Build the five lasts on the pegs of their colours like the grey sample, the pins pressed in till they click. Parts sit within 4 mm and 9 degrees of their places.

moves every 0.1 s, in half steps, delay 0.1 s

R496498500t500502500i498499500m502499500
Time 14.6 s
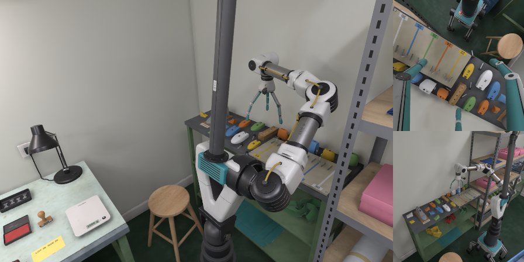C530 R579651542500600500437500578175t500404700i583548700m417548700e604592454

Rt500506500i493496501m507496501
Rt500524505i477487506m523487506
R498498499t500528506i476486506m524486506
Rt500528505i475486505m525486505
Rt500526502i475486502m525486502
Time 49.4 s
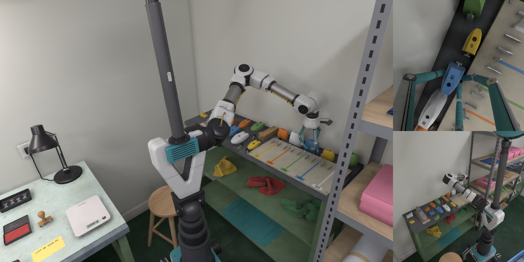C530 R640698531510599506416512446033t500458700i510508699m490509699e553601569

R499416474501548503500
R500404466500562504500
R498410461500572504500
R497432458500578504500
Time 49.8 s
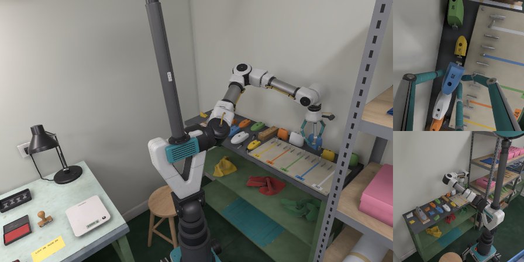C530 R640685527510599503404510473033t500458700i510508699m490509699e552601569

R497454458500580504500
R499476459500580504500
R499488457500580504500e530538501
R499496457499582502500
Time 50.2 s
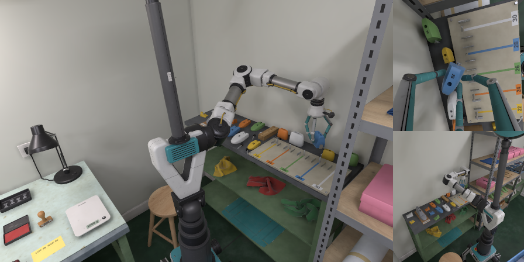C530 R640680520508600500402508515033t500458700i510508699m490509699e555604569

R499498457499582502500
R499506457498582499500
R499512457498580499500
R499518459498578499500
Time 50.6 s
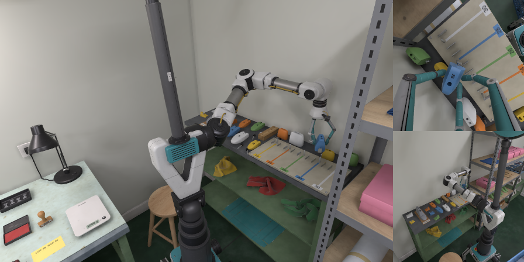C530 R640681514507600496417508556033t500458700i510508699m490509699e559609570

R500520461496572499500
R499514470497558497500
R498510476499542497500
R498504484499524497500
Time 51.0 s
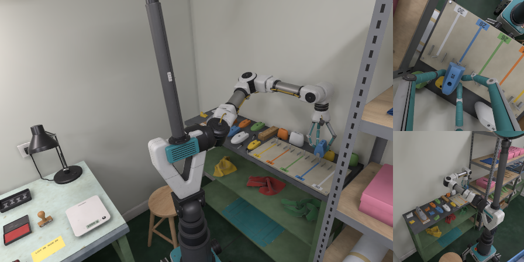C530 R640684509506600492441510580033t500458700i510508699m490509699e561613569

R497500490500512500500
hold
hold
hold
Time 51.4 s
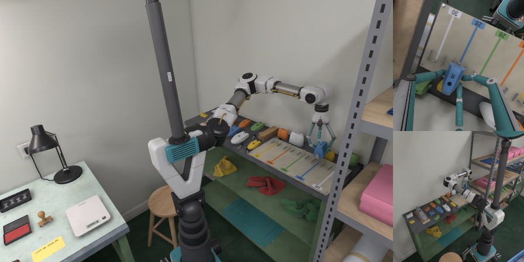C530 R639684508505600492445510583033t500458700i510508699m490509699e562614569

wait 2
R499500497499502502500
R501504498499502504500
R501510498497504507500
R501516498497504507500
R501524498497502507500
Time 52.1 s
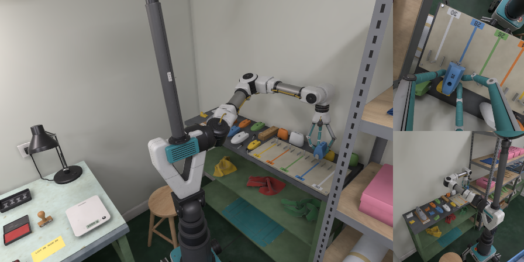C530 R639685508503600491446509584033t500458700i510508699m490509699e563614569

R499532497
R499540497
R499546497
R499540497
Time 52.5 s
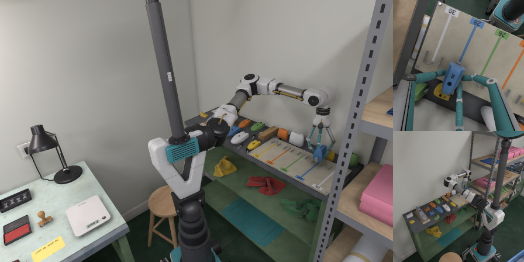C530 R639692508500599490446509584033t500458700i510508699m490509699e564615568

R499530497
R499516497
hold
hold
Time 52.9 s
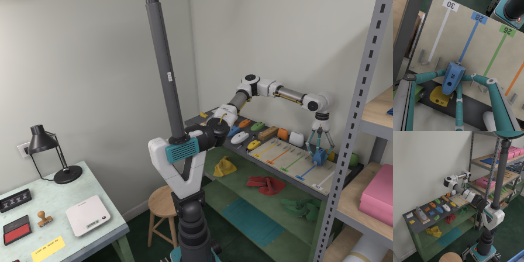C530 R639696508500599490446509584032t500458700i510508699m490509699e564616568

hold
Rt500485500i511506500m489506500
Rt500480500i510506499m490506499
Rt500478500i509506499m491506499
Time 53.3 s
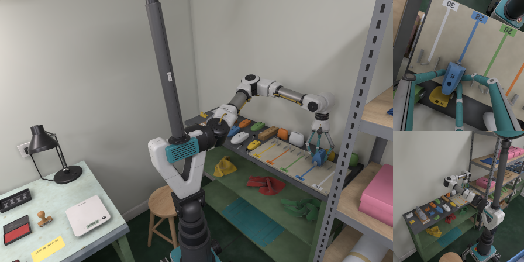C530 R639696508500599490447509584056t500442700i518512698m482513699e564616569

Rt500494499i505503500m495502500
Rt500507500i501499501m499498501
Rt500510500m501497501
Rt500507500i499498501
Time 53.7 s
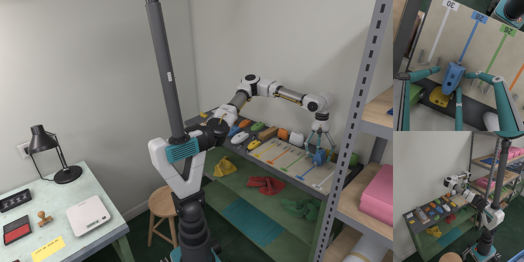C530 R639696508500599490447509584056t500445700i520513699m480513699e564616569

hold
hold
Ri499499500
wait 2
R500494496
R500486496
R499466497500502500500
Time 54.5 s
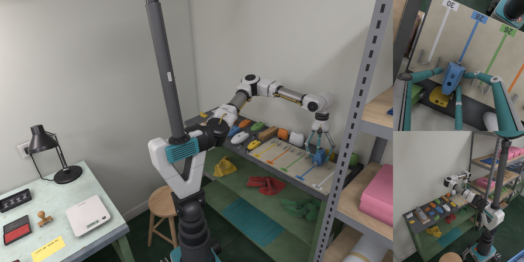C530 R639696508500599490447509584052t500448699i519511699m481512699e564616568

R498446499500504500500
R498428512501512498500
R495422524503524497500
R493426547505544493500
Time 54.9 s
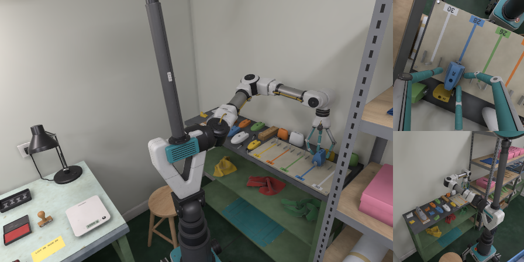C530 R639688509500599490449509586052t500448699i519511699m481512699e563615569

R491438563508562490500
R490454577511576489500
R489468586512582490500
R488480587512584490500
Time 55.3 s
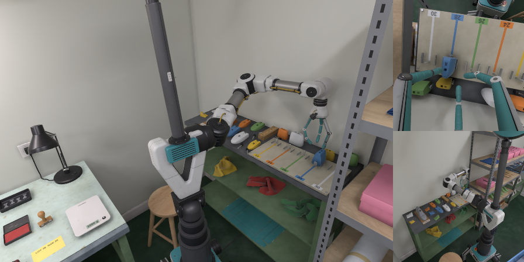C530 R638679519502600493480507598052t500448699i519511699m481512699e557615573

R487490589514586492500
R487494589514586492500
R487498589515586493500
R487502589515586493500
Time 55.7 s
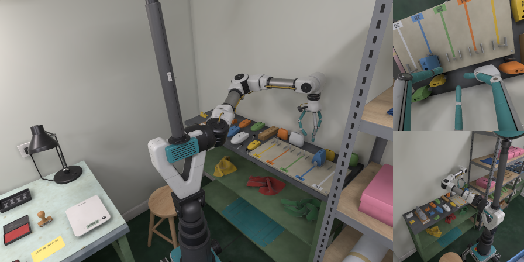C530 R637677534505600498525501597052t500448699i519511699m481512699e550616577

R486510587517586496500
R487516585517584496500
R489522579518578498500
R490520565515564499500
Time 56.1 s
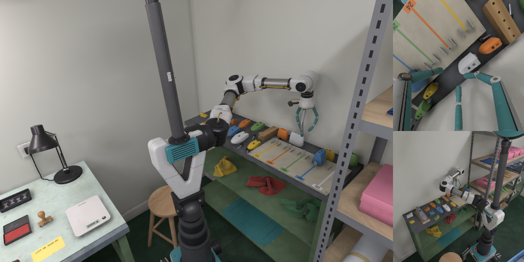C530 R635679548509600503565492575052t500448699i519511699m481512699e543619580

R492514548511548500500
R496508526506530500500
R498502512
hold
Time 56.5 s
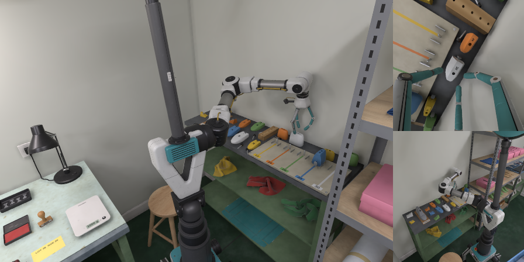C530 R634682556510599506582489556052t500448699i519511699m481512699e540620582

hold
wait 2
R499504497501498498500
R499514497
R498536499
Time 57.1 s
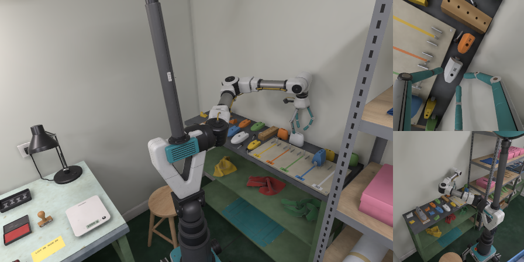C530 R634682557510599506583488555052t500448699i519511699m481512699e539620582

R498554499
R498568499
R499568497
R499554497
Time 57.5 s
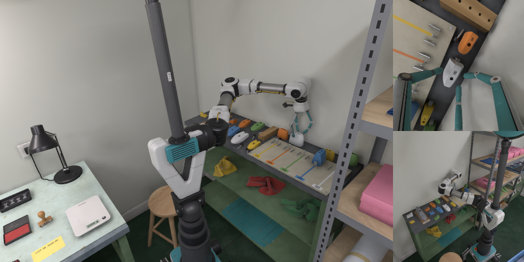C530 R634691557510599506583488555052t500448699i519511699m481512699e539623583

R499536497
R499518497
hold
hold
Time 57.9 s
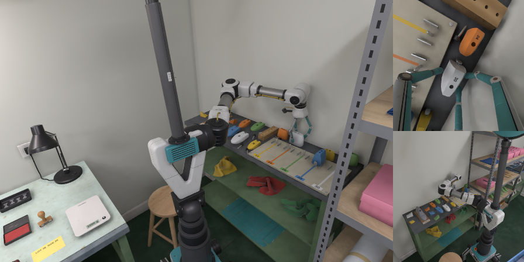C530 R634697557510599507583488555052t500448699i519511699m481512699e539624583

hold
hold
Rt500510500i492495500m508495500
hold
hold
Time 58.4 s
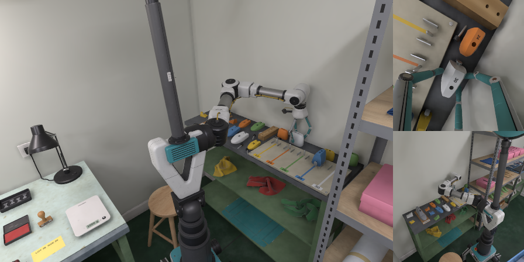C530 R634697557511599507583488555040t500454699i515509700m486509699e539624583

Rt500506500i494495499m503497500
Rt500509500i492493499m505496500
Rt500512500i490491498m506494499
R499498497502498501500t500514500i490490497m508493499
Rt500516499i490488495m508491497
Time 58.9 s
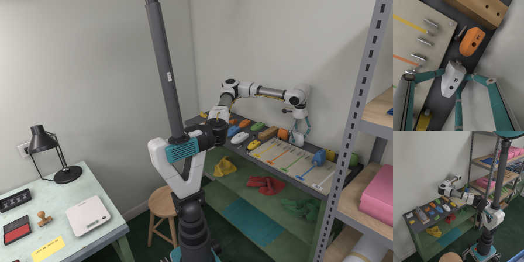C530 R634697557511599507583488555037t500455700i512508701m487508701e539624583

Rt500518497i492488494m509490495
R500500496500500500500
hold
hold
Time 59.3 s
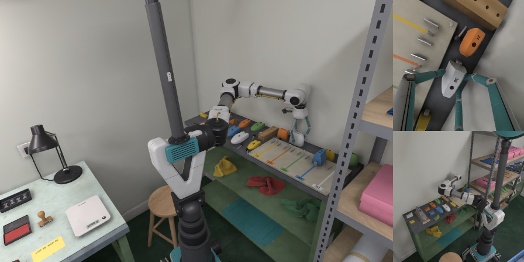C530 R634697557510599507582488556036t500457700i512509700m489509700e539624583

hold
R501490492500496500500
R503478486500492500500
R507460477500486500500
R509438465500478500500
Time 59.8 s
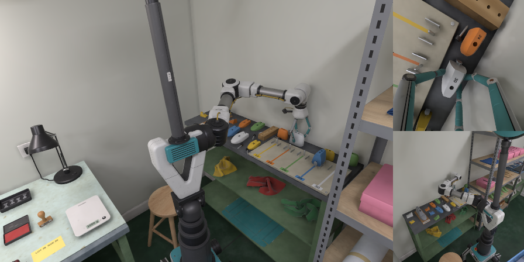C530 R635695556510599507580488558036t500457700i512509700m489509700e540623582

R512416451497468501500
R515400437497460501500
R518396424497450501500
R521400412497444501500
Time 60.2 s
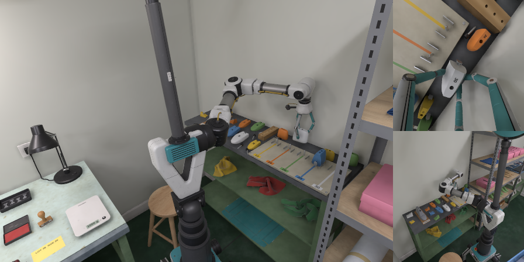C530 R636684549509599507570489570036t500457700i512509700m489509700e546619579

R524416402497434503500e577460450
R528436393497430503500e580452441
R529458385497422503500e582458437
R532476377499418502500e587466430
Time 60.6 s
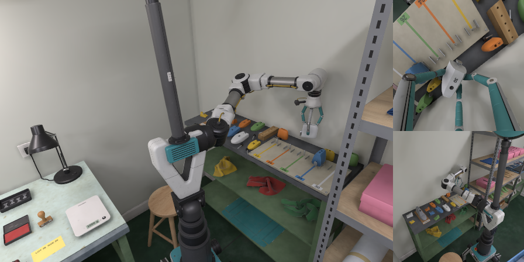C530 R640671535505600508542490590036t500457700i512509700m489509700e558612571

R533492374499416502500e585464423
R533502374501414503500e586476419
R533514374502414501500
R531524373502414501500
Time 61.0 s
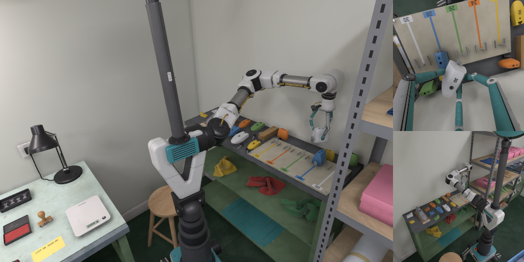C530 R645670516499600510499490600036t500457700i512509700m489509700e571607559

R530538381503420499500
R528546393503426499500
R523546412503440499500e568562445
R516542431502452501500
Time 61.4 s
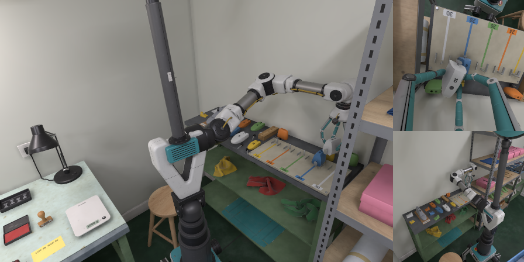C530 R650676498495599510458489590036t500457700i512509700m489509700e584613548

R510534452502468501500
R505524470500480500500
hold
R498504493
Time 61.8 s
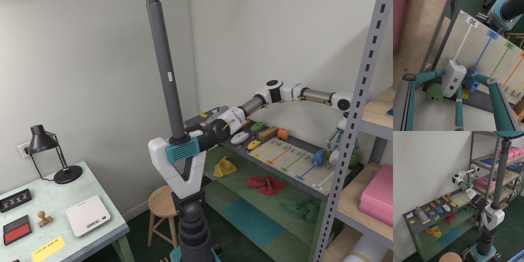C530 R652682491492599510442487581036t500457700i512509700m489509700e589619544

hold
hold
hold
R499496497
hold
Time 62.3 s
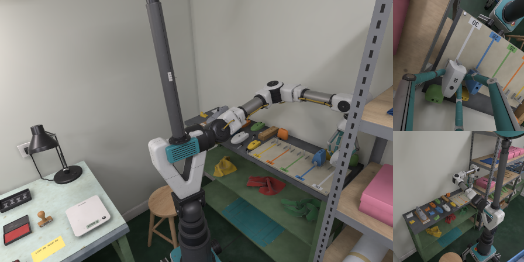C530 R652682490493599510442488580036t500457700i512509700m489509700e588619544

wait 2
R498500499501500498500
R498504499
R498510499501502496500
R498514499500502496500
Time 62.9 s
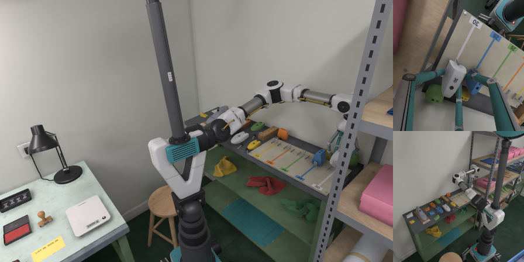C530 R652683490493599510442488580036t500457700i512509700m489509700e588618545

R499522497500502496500
R496530499
R497540497
R499546497
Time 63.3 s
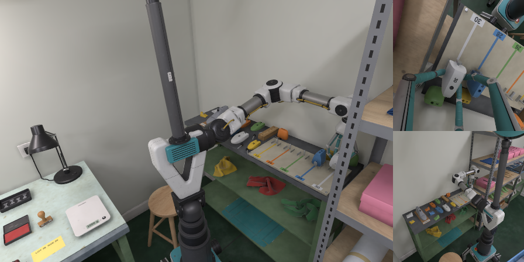C530 R652688490495599510442489581036t500457700i512509700m489509700e587618546

R499540497
R499530497
R498516499
hold
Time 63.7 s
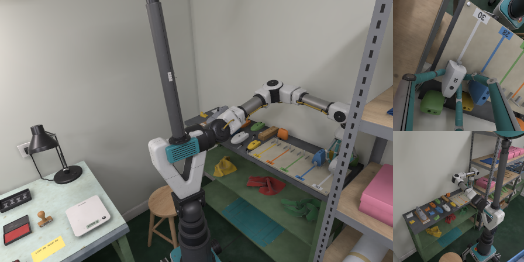C530 R652694490495599510442489581036t500457700i512509700m489509700e588618546

R498500499
hold
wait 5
Rt500477500i511507500m489507500
Ri510506499m490506499
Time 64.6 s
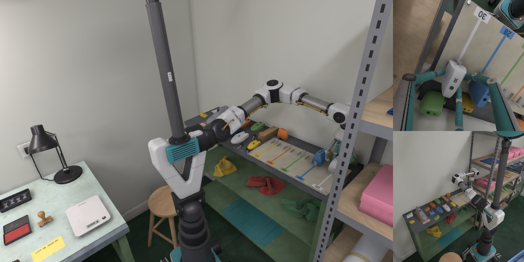C530 R652694490495599510442489581038t500454700i513509699m488509700e587618546

Rt500477500i510506499m490506499
R497500497t500485498i506503500m494503500
Rt500496499i501499500m499499500
Rt500501500i499498501
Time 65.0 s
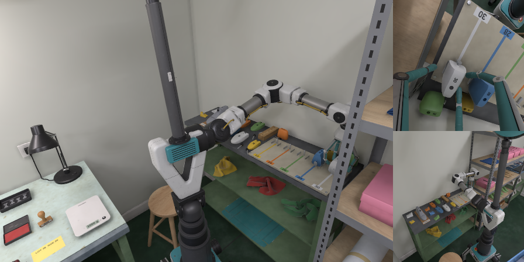C530 R652694490495599510442489581071t500428699i523514699m477514699e587618546

R498498499t500505500m502498500
Rt500503500i498499500
hold
hold
R500492500
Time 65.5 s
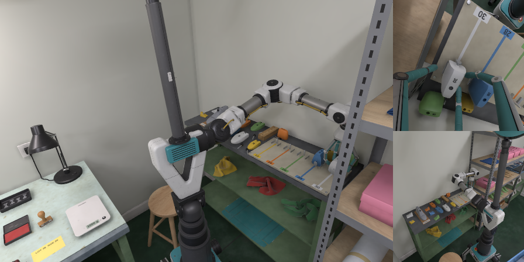C530 R652694490495599510442489581065t500433699i521513699m479513699e587618546

R504482501501500498500
R512456509502498494500
R523434519504496489500
R540424536507492481500
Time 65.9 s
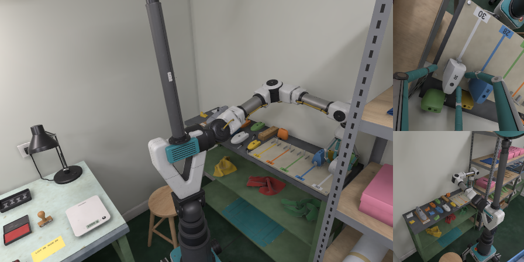C530 R655688492499599511441490580065t500433699i521513699m479513699e587617546

R557430552509488476500
R571458566510486469500
R576488570510484468500
R566510562509488471500
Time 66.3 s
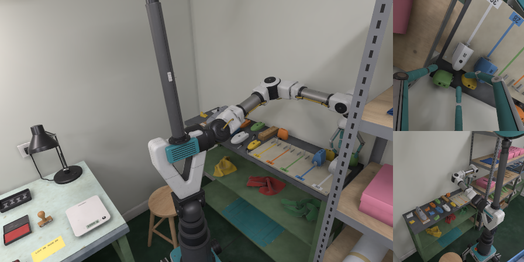C530 R665682501511598515435495576065t500433699i521513699m479513699e584613548

R551516545507490477500
R531514525
hold
hold
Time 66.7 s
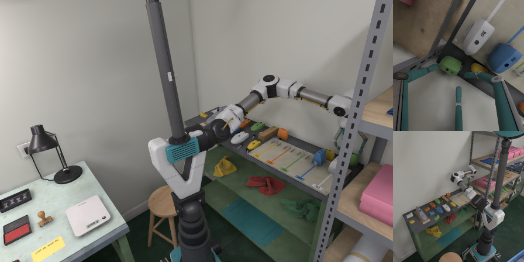C530 R672684508519596519431499573065t500433699i521513699m479513699e583612549

hold
R498498499501500498500
hold
hold
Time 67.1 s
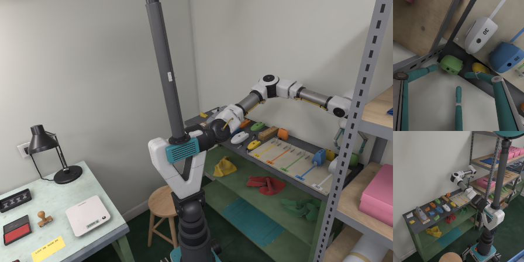C530 R672684508520596519431500573065t500433699i521513699m479513699e583612549

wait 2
R500498494
R504500491e515528495
R505508487e517534494
R508520486e520540493
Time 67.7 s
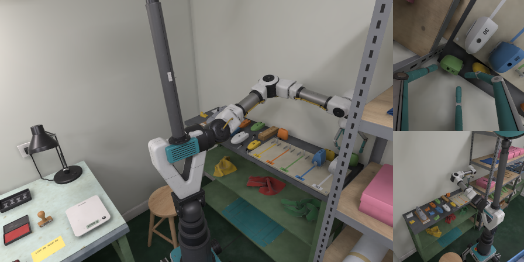C530 R672684507520596519431500573065t500433699i521513699m479513699e584614549

R506534489500500500500e515530493
R504548491e513526494
R502552494
R500550496
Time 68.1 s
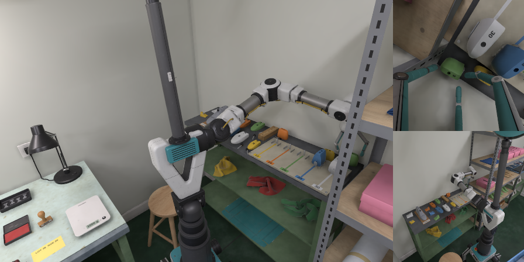C530 R674691506520596519431500573065t500433699i521513699m479513699e585617548

R499536497
R499524497
hold
hold
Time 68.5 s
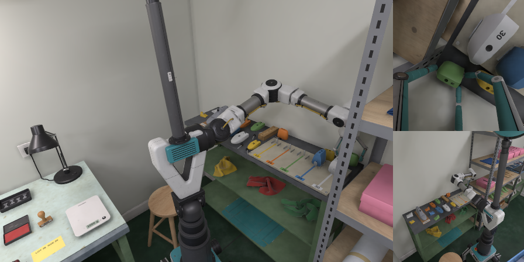C530 R674696506520596519431500573065t500433699i521513699m479513699e586618548

hold
hold
Rt500509500i490494500m510494500
hold
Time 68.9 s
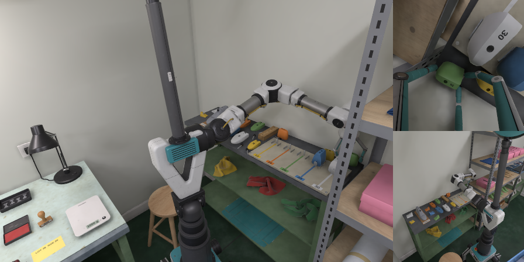C530 R674697506520596519431500573061t500435699i519511699m481512699e586618548

Rm508495500
Rt500510501i493494500m506495500
Rt500514501i491492499m507492499
Rt500518501i489489497m509490498
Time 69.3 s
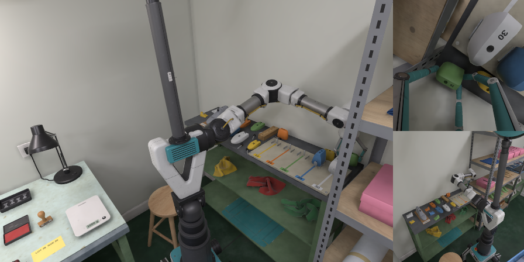C530 R674697506520596519431500573050t500438700i512510701m487509701e586618548

Rt500521500i489486495m510488496
Rt500523499i491485494m512487494
Ri494484494m510486494
hold
hold
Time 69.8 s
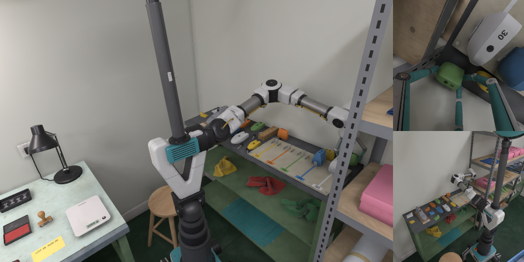C530 R674697506520596519431500573048t500439700i513509701m488508701e586618548

hold
R494490498500496500500
R490478498499492502500
R483460500497486501500
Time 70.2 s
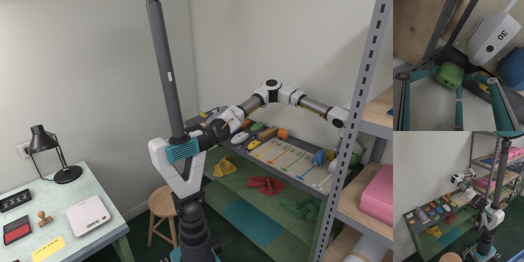C530 R673696506520596519430500572048t500439700i513509700m489508700e586618548

R476440502497480501500
R466418506496470500500
R457402507495462502500
R447396510492452503500
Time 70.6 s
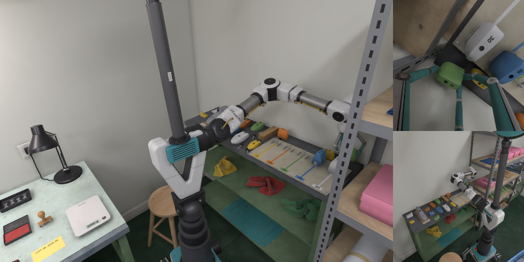C530 R668683507516597519419501559048t500439700i513509700m489508700e584615550

R438400511492444503500
R431416512494438504500
R425434516496432505500
R419456516497426503500
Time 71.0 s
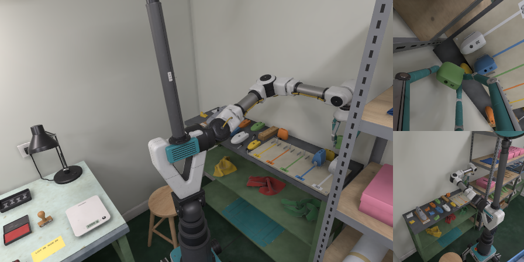C530 R657671509507598520404501529048t500439700i513509700m489508700e580611552

R416472517499422504500
R413490516500420504500
R411502515502418505500
R410514517505418504500
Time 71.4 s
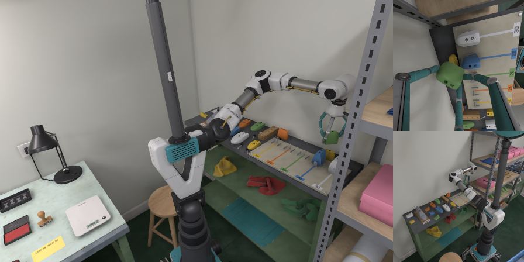C530 R645670512498598520400500492048t500439700i513509700m489508700e574606555

R412526518507418505500
R417536515507424503500
R427544513507432503500
R441544510507444503500
